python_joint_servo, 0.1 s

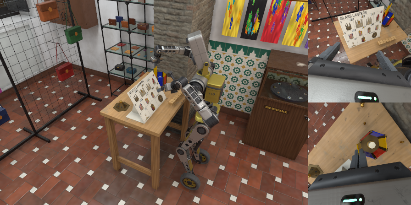R joints 100 36 -89 78 -100 93 73, 576 -238 234, 25 -16 -95, -53 -85 0, 2. L joints 95 133 -40 132 -35 81 -22, 205 335 406, 66 -41 -63, -58 -81 -9, 110. Torso joints 433. Base. Camera -295 1506 1223, 36 -72 -59, -89 -45 -1
right.servo_j([1.742, 0.629, -1.556, 1.355, -1.750, 1.626, 1.266])
right.gripper.move(0.002)
left.servo_j([1.661, 2.323, -0.705, 2.302, -0.613, 1.411, -0.379])
left.gripper.move(0.110)
torso.move(0.433)
base.move(0.000, 0.000, 0.000)

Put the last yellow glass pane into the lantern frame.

right.servo_j([1.733, 0.639, -1.555, 1.367, -1.754, 1.613, 1.274])
right.gripper.move(0.000)
